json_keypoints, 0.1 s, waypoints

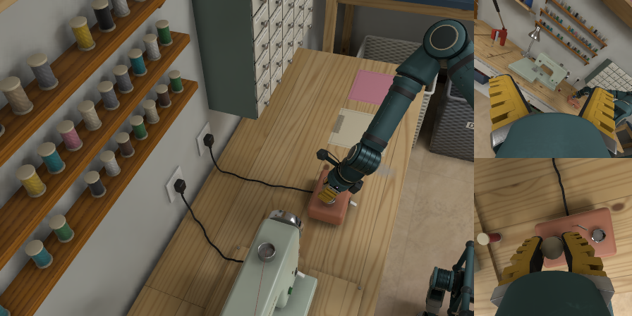R 14 -624 117, -4 -44 -90, -100 9 0, 27. L 432 68 506, 21 -98 -7, -88 -22 41, 87. Camera 839 -479 1172, -60 -31 -74, -39 92 -7
{"right": {"points": [18.8, -571.3, 224.7, 37.5, -625.6, 116.7, -9.4, -621.5, 116.8]}, "left": {"points": [407.1, 185.0, 514.5, 384.8, 56.3, 528.3, 479.4, 79.6, 484.1]}}

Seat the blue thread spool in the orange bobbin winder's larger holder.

{"right": {"points": [19.3, -549.9, 205.9, 34.1, -619.1, 106.8, -6.8, -615.5, 106.7]}, "left": {"points": [406.9, 184.9, 514.6, 384.6, 56.1, 528.3, 479.2, 79.5, 484.1]}}
